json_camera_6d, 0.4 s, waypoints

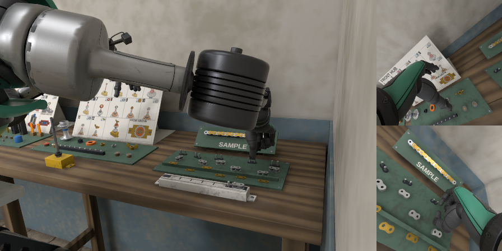R 194 94 845, 5 96 27, 35 -27 90, 6, tips 18 31 106, 18 62 108, 6 43 74, -10 41 65, -21 39 59. L -209 -120 995, 6 96 28, -43 27 -86, 96, tips 15 12 123, 21 -106 124, 4 -106 125, -13 -107 122, -28 -104 102. Base. Camera 370, -6 -96 -28
{"right": {"position": [0.194, 0.094, 0.845], "rotation": [-0.935, -0.049, 0.350, 0.350, -0.268, 0.898], "gripper": 0.006, "thumb": [0.018, 0.031, 0.106], "index": [0.018, 0.062, 0.108], "middle": [0.006, 0.043, 0.074], "ring": [-0.010, 0.041, 0.065], "little": [-0.021, 0.039, 0.059]}, "left": {"position": [-0.209, -0.120, 0.995], "rotation": [0.902, 0.068, -0.427, -0.429, 0.275, -0.861], "gripper": 0.096, "thumb": [0.015, 0.012, 0.123], "index": [0.021, -0.106, 0.124], "middle": [0.004, -0.106, 0.125], "ring": [-0.013, -0.107, 0.122], "little": [-0.028, -0.104, 0.102]}, "base": [0.000, 0.000, 0.000]}

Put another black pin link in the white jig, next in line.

{"right": {"position": [0.207, 0.099, 0.873], "rotation": [-0.941, -0.039, 0.337, 0.334, -0.280, 0.900], "gripper": 0.006, "thumb": [0.018, 0.031, 0.106], "index": [0.018, 0.061, 0.107], "middle": [0.006, 0.043, 0.074], "ring": [-0.010, 0.041, 0.066], "little": [-0.021, 0.039, 0.059]}, "left": {"position": [-0.209, -0.120, 0.995], "rotation": [0.902, 0.067, -0.427, -0.429, 0.274, -0.861], "gripper": 0.096, "thumb": [0.015, 0.012, 0.123], "index": [0.021, -0.106, 0.124], "middle": [0.004, -0.106, 0.125], "ring": [-0.013, -0.107, 0.122], "little": [-0.028, -0.104, 0.102]}, "base": [0.000, 0.000, 0.000]}
